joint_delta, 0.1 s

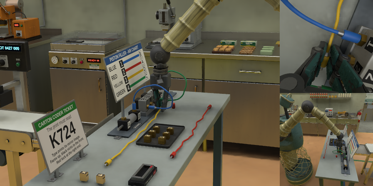R joints 134 -6 15 93 -10 -42 103, 792 -35 35, 0 0 -100, 99 15 0, 13. Torso joints 538. Camera -44 1609 617, 48 -84 -27, -87 -49 -3

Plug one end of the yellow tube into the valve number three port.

R523524518511470479456488
